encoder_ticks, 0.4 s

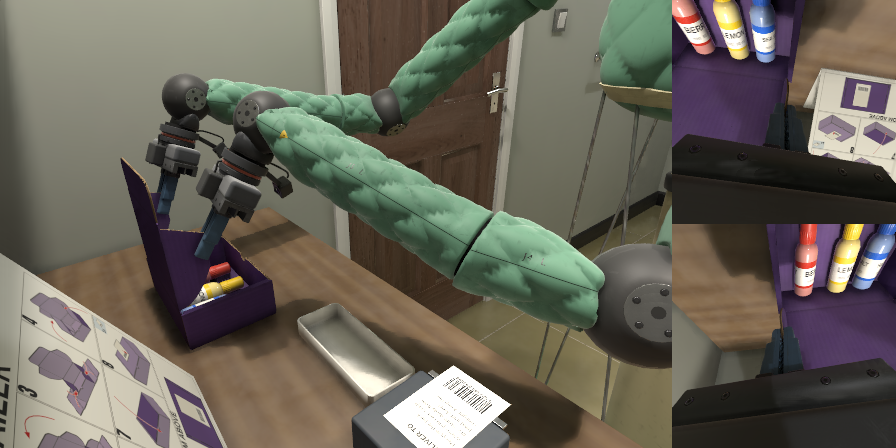R joints 26 41 -19 93 48 -79 -5, 856 -445 164, 41 16 -90, -37 93 0, 2. L joints 37 -5 -53 86 -3 -93 58, 801 -227 163, 57 6 -82, -10 100 0, 2. Torso joints 880. Base. Camera 804 374 451, -31 -85 -42, -93 36 -6
2349,2519,1826,3107,2599,1153,1995,2,2469,1993,1444,3023,2010,990,2708,2,880,0,0,2048

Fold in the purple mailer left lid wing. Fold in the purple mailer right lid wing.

2230,2496,1891,3199,2457,1295,2194,0,2451,1956,1379,2977,1805,966,2915,0,880,0,0,2048
